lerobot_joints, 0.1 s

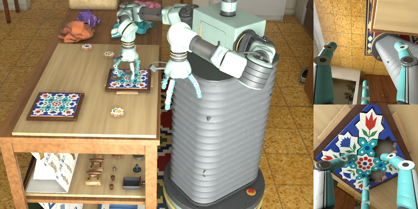R joints 66 71 -67 137 -135 117 -52, 330 -315 49, 0 0 -100, -23 -97 0, 79, tips 0 -46 146, 42 24 147, -42 24 146. L joints 108 43 -85 114 -115 124 -60, 425 190 224, 0 0 -100, 0 -100 0, 142, tips 0 82 147, 71 -41 147, -71 -41 147. Torso joints 268. Base. Camera 1222 1219 1018, -48 -69 -54, -83 56 1
{"right_j1.pos": 65.7, "right_j2.pos": 70.5, "right_j3.pos": -67.2, "right_j4.pos": 136.9, "right_j5.pos": -135.3, "right_j6.pos": 117.5, "right_j7.pos": -51.8, "right_grip.pos": 56, "right_thumb_x.pos": 0.0, "right_thumb_y.pos": -46.0, "right_thumb_z.pos": 146.4, "right_index_x.pos": 41.5, "right_index_y.pos": 23.8, "right_index_z.pos": 146.6, "right_middle_x.pos": -42.5, "right_middle_y.pos": 24.2, "right_middle_z.pos": 146.3, "left_j1.pos": 108.0, "left_j2.pos": 42.7, "left_j3.pos": -85.1, "left_j4.pos": 113.5, "left_j5.pos": -114.6, "left_j6.pos": 124.4, "left_j7.pos": -60.4, "left_grip.pos": 100, "left_thumb_x.pos": 0.0, "left_thumb_y.pos": 82.0, "left_thumb_z.pos": 146.6, "left_index_x.pos": 71.1, "left_index_y.pos": -41.0, "left_index_z.pos": 146.5, "left_middle_x.pos": -71.1, "left_middle_y.pos": -41.0, "left_middle_z.pos": 146.5, "t1.pos": 267.7, "forward.pos": 0.0, "left.pos": 0.0, "turn_left.pos": 0.0}

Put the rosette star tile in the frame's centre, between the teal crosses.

{"right_j1.pos": 66.3, "right_j2.pos": 70.6, "right_j3.pos": -67.0, "right_j4.pos": 137.1, "right_j5.pos": -134.9, "right_j6.pos": 118.0, "right_j7.pos": -52.0, "right_grip.pos": 56, "right_thumb_x.pos": 0.0, "right_thumb_y.pos": -45.3, "right_thumb_z.pos": 146.8, "right_index_x.pos": 39.8, "right_index_y.pos": 22.6, "right_index_z.pos": 146.6, "right_middle_x.pos": -45.5, "right_middle_y.pos": 25.8, "right_middle_z.pos": 146.4, "left_j1.pos": 108.0, "left_j2.pos": 42.7, "left_j3.pos": -85.1, "left_j4.pos": 113.5, "left_j5.pos": -114.6, "left_j6.pos": 124.4, "left_j7.pos": -60.3, "left_grip.pos": 100, "left_thumb_x.pos": 0.0, "left_thumb_y.pos": 82.0, "left_thumb_z.pos": 146.6, "left_index_x.pos": 71.1, "left_index_y.pos": -41.1, "left_index_z.pos": 146.5, "left_middle_x.pos": -71.1, "left_middle_y.pos": -41.1, "left_middle_z.pos": 146.5, "t1.pos": 267.7, "forward.pos": 0.1, "left.pos": 0.1, "turn_left.pos": 0.0}
